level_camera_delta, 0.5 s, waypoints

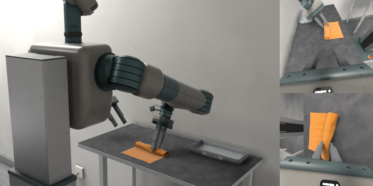R 80 653 1613, -29 90 -33, 60 44 67, 29. L -111 578 1802, 53 71 -47, -66 0 -75, 60. Base. Camera 677, 0 22 98, 100 0 0

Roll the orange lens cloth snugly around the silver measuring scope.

R494498492539500463490 L501501500500500500500 B500500500
